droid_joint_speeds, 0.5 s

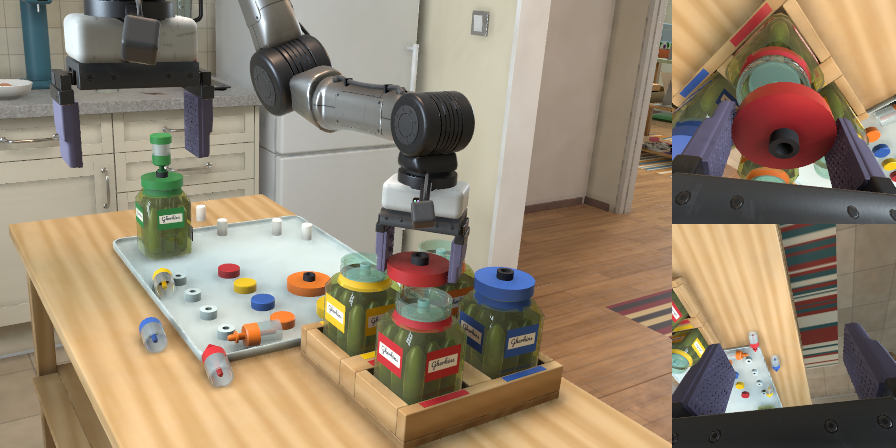R joints 56 11 -70 84 55 -97 65, 518 10 1190, 0 0 -100, 0 -100 0, 94. L joints 8 17 0 84 17 -93 130, 449 366 1002, 0 0 -100, -75 -67 1, 77. Torso joints 679. Base. Camera 1127 -144 1330, -82 47 -32, 49 87 4

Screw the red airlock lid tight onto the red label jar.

[0.00, 0.00, 0.00, 0.00, 0.00, 0.00, 0.00, 0.00, 0.08, -0.02, -0.02, -0.15, -0.01, 0.07, 0.07, 0.24, 0.000, 0.000, 0.000, 0.000]
